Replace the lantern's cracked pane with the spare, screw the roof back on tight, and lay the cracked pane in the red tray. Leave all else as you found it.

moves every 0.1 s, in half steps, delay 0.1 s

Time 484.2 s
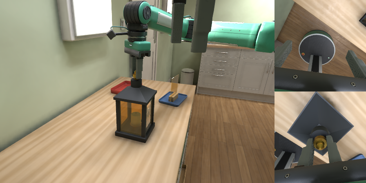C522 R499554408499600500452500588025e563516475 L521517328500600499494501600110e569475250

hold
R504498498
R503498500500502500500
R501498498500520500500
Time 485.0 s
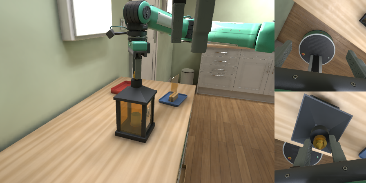C522 R499554408500600501488499599036e563516474 L521517328500600499494501600110e568475250

R503498500500608500500
R501498498500608500500e495496493
R501498498502608501500
R503496500500608500500
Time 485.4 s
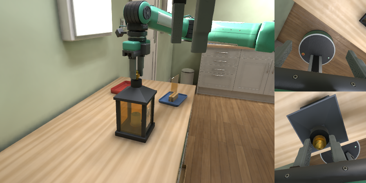C522 R499554408499600500562500578036e563515474 L521517328500600499493501600110e568475250

R504496498500608500500
R504498498500608500500e498498499
R503498497502608501500
R501498498500608503500
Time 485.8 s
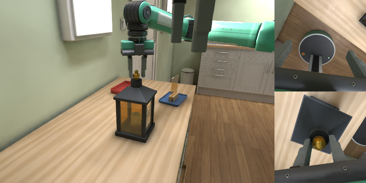C522 R500554408500600500599500511036e563515474 L521517328500600499494501600110e568475250

R503500497500608500500e497496495
R501498498500608500500
R501496498500608500500
R503496500499608502500
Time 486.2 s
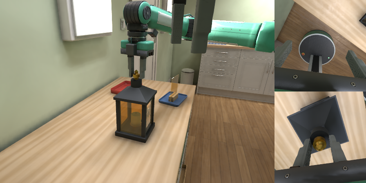C522 R499554408500600501578501437036e563514474 L521517328500600499493501600110e568475250

R504498498499608502500e498500499
R504498498500608500500
R501498498500610500500
R501498498502610501500e495494493
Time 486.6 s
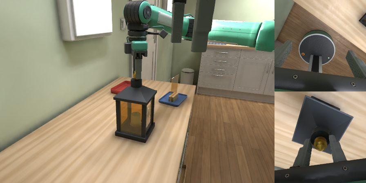C522 R500554408500600500510500401036e563514475 L521517328500600499494501600110e568475249

R501498498502608501500
R503496497499608502500
R504496498499608502500
R503498500500608500500e497496495
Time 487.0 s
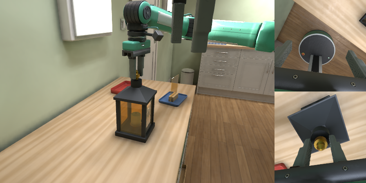C522 R499554408499600500436500423036e563514474 L521517328500600499493501600110e568475250

R503498500500608500500
R501496498499608502500
R503496497500606503500
R504500498500588500500e497498497
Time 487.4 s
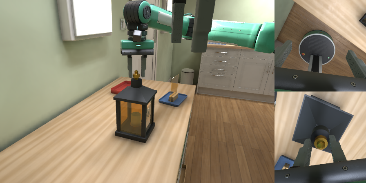C522 R499554408499600500400499491036e563513475 L521517328500600499494501600110e569476250

R504498498500564500500
R501498498500536500500
R501500498500514500500
hold
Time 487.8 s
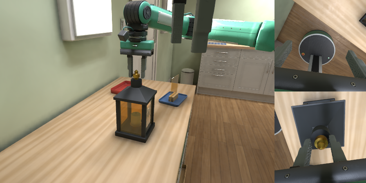C522 R499554408500600500405500530036e563513475 L521517328500600499493501600110e568475249

hold
R504496498502500501482
hold
hold
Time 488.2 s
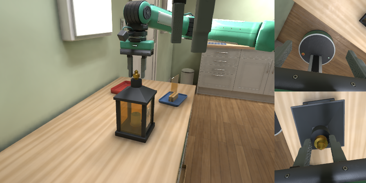C522 R499554408499600500405499531036e563513475 L521517328500600499493501600110e568475249

hold
R505498497500496500500
R505498497500480500500
R505498497500456500490
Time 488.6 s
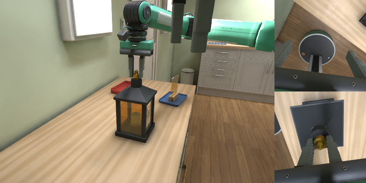C522 R499554408499600501405499530025e563513475 L521517328500600499494501600110e568475249

R505498497500428500500e495498493
R505498497501404498500
R505498497501394498500
R507498498500390497500
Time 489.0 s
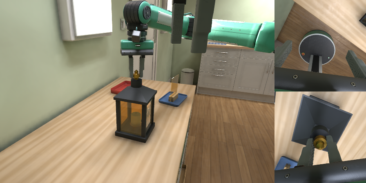C522 R499554408499600501403499474025e563513475 L521517328500600499493501600110e569476250

R507498498500390497500e497504497
R507498498501390498500
R507498498501390498500
R507498498501390498500e494500492
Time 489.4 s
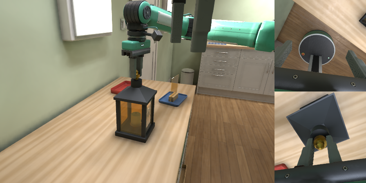C522 R499554408498600500450499413025e563514475 L520517328500600499493501600110e569475249

R507498498503390497500
R507498498503390497500
R507498498501390498500
R507496498501390498500e497502497
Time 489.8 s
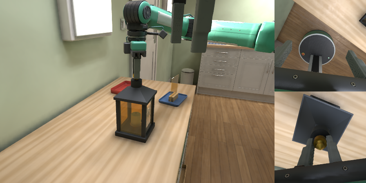C522 R499554408499600500526500404025e563514475 L521517328500600499493501600110e569475250

R508496499501390498500
R508496499501390498500
R507496501501390498500
R504496498501390498500e497500495
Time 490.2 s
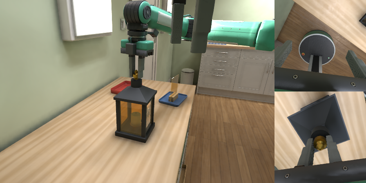C522 R499554408499600500587501451024e563515475 L521517328500600499494501600110e568474249

R505496497501390498490
R505496497501390498490
R507496495501390498490e495498493
R507496495501390498500e495496493
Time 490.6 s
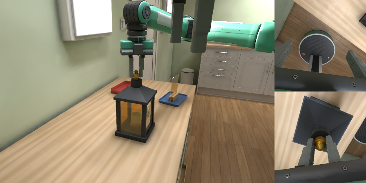C522 R499554408499600500596501527023e563515475 L520517328500600499493501600110e569475250

R508496497501388498500e494500492
R508496497501388498500e497506497
R508496497501390498500e497506497
R508496497501390498500e494500492
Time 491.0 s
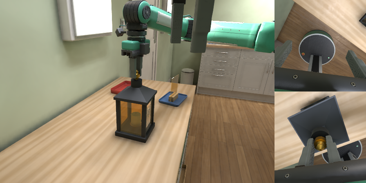C522 R499554408499600500549500587023e563515475 L520517328500600499493501600110e569475250

R508496497501390498500e494504492
R508496499501392498500e494502492
R508496499501410498500
R508496499501432498500
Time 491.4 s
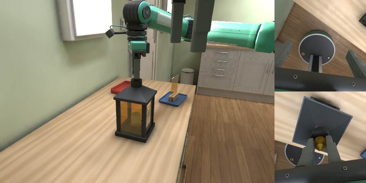C522 R499554408499600500474500597023e563515474 L520517328500600499493501600110e569475250

R508496499501460498500
hold
hold
R504496498500500500500
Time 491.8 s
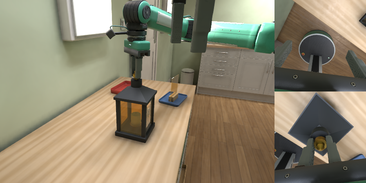C522 R499554408499600500453500588023e563516474 L520517328500600499493501600110e569476250

hold
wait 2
R503498500
hold
hold
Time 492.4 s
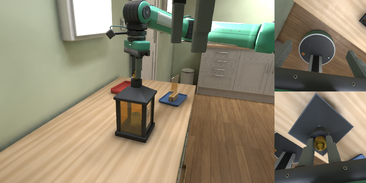C522 R499554408499600500453500588023e563516474 L521517328500600499494501600110e569476250

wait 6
R503498500500500500513
R506498500
R508496499501498498500
hold
hold
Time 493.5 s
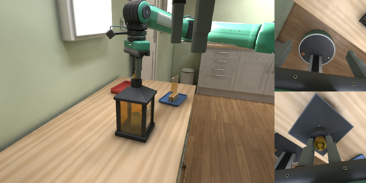C522 R499554408499600500452500588023e563516474 L520517328500600499493501600110e569476250

hold
R503498500502508501500
R501500498502528501500
R501498498500554500500
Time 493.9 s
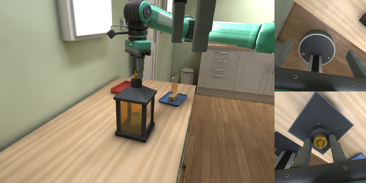C522 R500554408499600500454499589036e563516474 L521517328500600499494501600110e569476250

R501498498500582500500
R504498498500600500500e497494495
R504498498500606500500
R501496498499608502500
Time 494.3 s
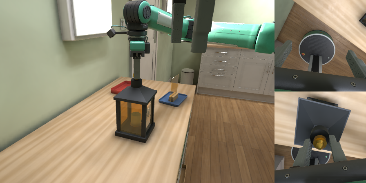C522 R499554408500600501506499600036e563516474 L521517328500600499493501600110e569476250

R501496498500608503500
R504498498502608501500e497498497
R504498498500608500500
R501498498500608500500
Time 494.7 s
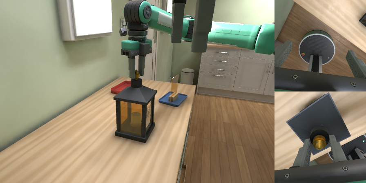C522 R500554408499600501575500566036e563515474 L521517328500600499494501600110e569476250

R501500498500608500500e495498493
R501496498500608500500
R504496498499608502500
R504498498499608502500e498500499
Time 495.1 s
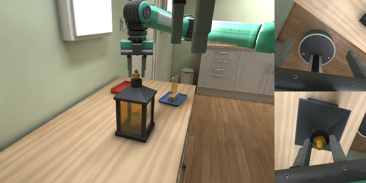C522 R499554408500600500600500503036e563515474 L521517328500600499493501600110e569476250

R503498500500608500500
R501498498500608500500
R501498498500608500500e495494493
R503498497500608500500
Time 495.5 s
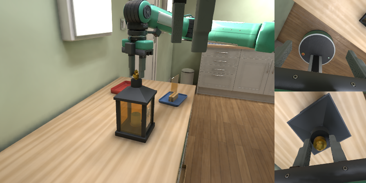C522 R499554408499600500566500425036e563515474 L521517328500600499494501600110e569475250

R504496498502608501500
R504498498500608500500
R501498498499608502500e498498499
R501498498499608502500
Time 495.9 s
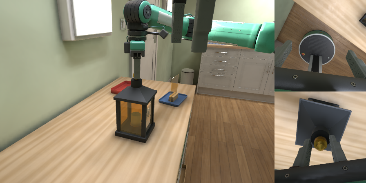C522 R500554408500600501493501400036e563514474 L521517328500600499493501600110e569476250

R501496498500608500500
R504498498500608500500e497496495
R503498497502608501500
R503496500502608501500
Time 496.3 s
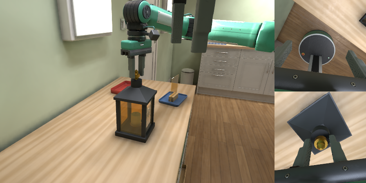C522 R499554408500600500424500435036e563513474 L521517328500600499493501600110e569475250

R503496500499608502500e498498499
R504498498499600502500
R503498497500580500500
R501498498500554500500
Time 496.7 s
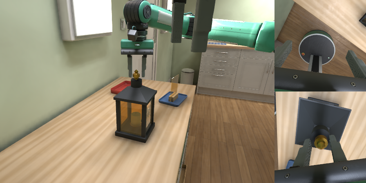C522 R500554408499600500400499506036e563512475 L521517328500600499494501600110e569475250

R501498498500526500500
R504498498500508500500
R504498498
hold
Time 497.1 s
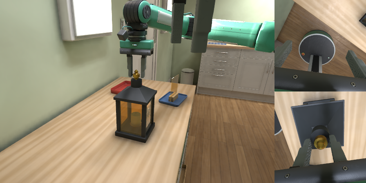C522 R499554408500600500405500530036e563513474 L521517328500600499493501600110e569475250

R501498498502500501482
hold
hold
hold
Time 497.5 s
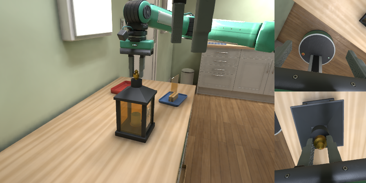C522 R499554408499600501405499531024e563513474 L521517328500600499493501600110e569475250

R505498497500492500500
R505498497500470500500e497494495
R505498497500444500490
R505498497498418499500
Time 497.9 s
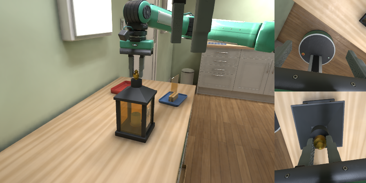C522 R499554408499600501403499522024e563512474 L521517328500600499493501600110e569476250

R505498497500400497500
R505498497501392498500
R505498497501390498500e497504497
R507498498500390497500
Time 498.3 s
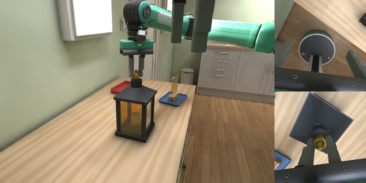C522 R499554408499600501409499458023e563513474 L521517328500600499494501600110e569476250

R507498498501390498500
R507498498501390498500e494500492
R507498498501390498500
R507498498501390498500
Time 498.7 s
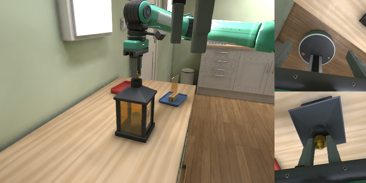C522 R499554408498600500466500406023e563514475 L520517328500600499493501600110e569475250

R507498498503390497500
R507496498503390497500e494500492
R507496498503390497500
R508496499501390498500
